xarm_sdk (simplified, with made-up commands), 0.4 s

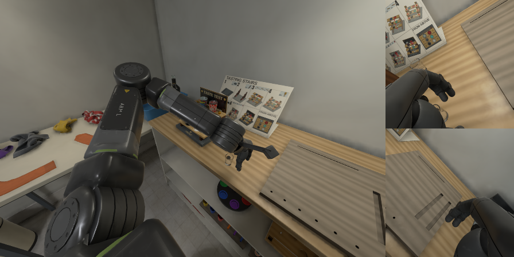R 399 -301 234, 8 2 -100, 96 26 9, 61, tips 14 9 124, 24 85 126, 6 85 125, -10 40 66, -21 39 60. L 427 169 110, 4 -10 -99, -99 -13 -3, 49, tips 15 -15 124, 24 -78 125, 6 -79 125, -10 -40 66, -21 -39 59. Base. Head 46 34. Camera 75 62 512, 55 59 -59, 72 -70 -3
right.set_servo_cartesian([399.4, -300.8, 233.9, 174.9, -0.1, 104.9])
right.set_gripper_position(544)
right.move_thumb(14.5, 8.7, 124.4)
right.move_index(24.1, 85.1, 125.8)
right.move_middle(6.5, 85.2, 125.2)
right.move_ring(-9.8, 40.2, 66.1)
right.move_little(-21.4, 39.1, 59.8)
left.set_servo_cartesian([426.7, 168.9, 109.6, -178.3, -6.2, -82.7])
left.set_gripper_position(430)
left.move_thumb(15.2, -14.9, 124.4)
left.move_index(23.7, -78.3, 125.2)
left.move_middle(5.9, -78.5, 125.2)
left.move_ring(-9.7, -40.3, 66.2)
left.move_little(-21.3, -39.2, 59.5)
base.move(0.0, 0.0, 0.0)
head.move(45.8, 34.5)

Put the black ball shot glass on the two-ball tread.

right.set_servo_cartesian([399.4, -300.4, 233.9, 175.0, -0.1, 104.9])
right.set_gripper_position(546)
right.move_thumb(14.5, 8.2, 124.4)
right.move_index(24.1, 85.2, 125.8)
right.move_middle(6.4, 85.4, 125.2)
right.move_ring(-9.8, 40.2, 66.0)
right.move_little(-21.1, 39.2, 59.3)
left.set_servo_cartesian([445.6, 206.5, 107.1, -178.4, -2.7, -107.0])
left.set_gripper_position(432)
left.move_thumb(14.4, -15.5, 124.4)
left.move_index(23.7, -78.2, 125.2)
left.move_middle(5.8, -78.6, 125.2)
left.move_ring(-9.7, -40.4, 66.0)
left.move_little(-20.8, -39.2, 58.9)
base.move(0.1, 0.0, 0.0)
